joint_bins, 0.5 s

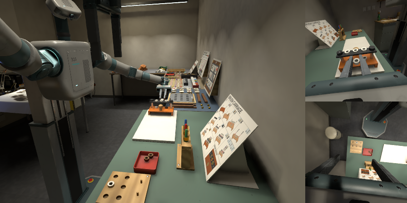R joints 135 58 -101 110 -58 108 -126, 463 -345 512, 0 0 -100, 0 100 0, 128. L joints 30 67 -40 56 142 -98 67, 490 519 120, 4 -93 -36, -100 -4 -1, 25. Torso joints 761. Base. Camera 698 -831 528, -20 93 -30, 98 20 -3

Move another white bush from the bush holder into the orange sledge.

128 128 128 128 128 128 128 255 128 121 128 118 124 125 122 0 128 128 128 128
